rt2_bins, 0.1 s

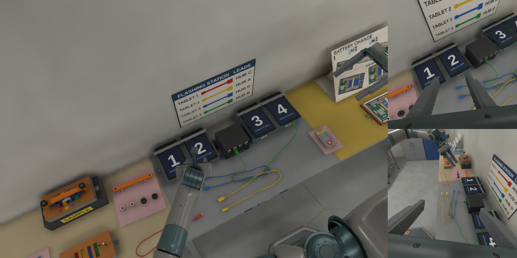R 500 -222 1301, 7 84 -54, 98 -17 -13, 128. L 578 390 1113, 58 -24 -78, -39 -92 0, 60. Base. Camera 63 514 2179, 52 -14 -84, -43 -90 -11

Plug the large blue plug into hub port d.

0 128 128 128 128 128 128 0 128 128 128 128 128 128 135 126 138 128
